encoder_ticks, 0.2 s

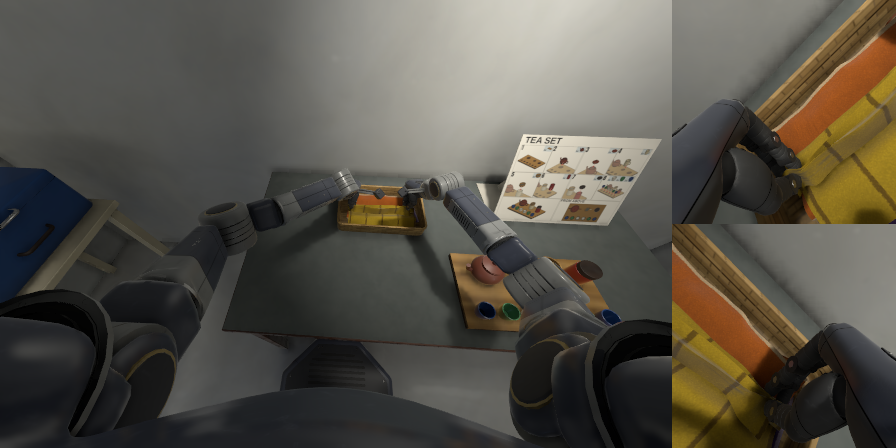R joints 39 53 -75 58 45 -46 10, 645 -234 47, 0 0 -100, 98 18 0, 1, tips 16 29 124, 24 45 124, 7 45 125, -10 43 56, -22 42 51. L joints 1 60 -80 47 33 -49 49, 637 -31 47, 0 0 -100, -98 20 0, 0, tips 15 -33 124, 22 -47 125, 5 -45 124, -10 -43 56, -22 -42 51. Torso joints 605. Base. Head 3 56. Camera 103 3 695, 56 3 -83, 5 -100 0
2487,2654,1200,2711,2565,1527,2158,1,16,29,124,24,45,124,7,45,125,-10,43,56,-22,42,51,2056,2732,1140,2581,2426,1495,2603,0,15,-33,124,22,-47,125,5,-45,124,-10,-43,56,-22,-42,51,605,0,0,2048,2081,2684

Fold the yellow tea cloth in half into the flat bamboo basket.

2487,2657,1204,2714,2562,1532,2159,0,17,50,118,20,37,120,5,37,120,-11,42,56,-22,42,51,2056,2737,1145,2578,2429,1499,2598,0,17,-53,117,20,-38,121,5,-37,119,-10,-43,56,-22,-42,51,605,0,0,2048,2080,2684
